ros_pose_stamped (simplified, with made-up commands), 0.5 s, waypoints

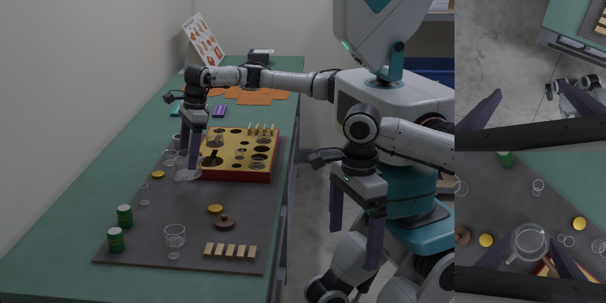R 546 -276 126, 18 2 -98, 5 -100 -1, 81. L 366 369 189, 0 0 -100, 0 -100 0, 128. Base. Camera 863 1138 802, -27 -87 -41, -95 31 -3
right_pose: {position: {x: 0.5463, y: -0.2760, z: 0.1255}, orientation: {x: -0.995, y: -0.027, z: -0.092, w: 0.005}}
right_gripper: {position: 0.0814}
left_pose: {position: {x: 0.3659, y: 0.3686, z: 0.1892}, orientation: {x: 1.000, y: 0.000, z: -0.001, w: 0.001}}
left_gripper: {position: 0.1280}
base: {forward: 0.0000, left: 0.0000, turn_left: 0.000}

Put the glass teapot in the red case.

right_pose: {position: {x: 0.4435, y: -0.3921, z: 0.1186}, orientation: {x: -0.988, y: -0.126, z: -0.085, w: 0.013}}
right_gripper: {position: 0.0781}
left_pose: {position: {x: 0.3656, y: 0.3685, z: 0.1895}, orientation: {x: 1.000, y: 0.000, z: 0.000, w: 0.001}}
base: {forward: -0.0002, left: 0.0000, turn_left: 0.000}
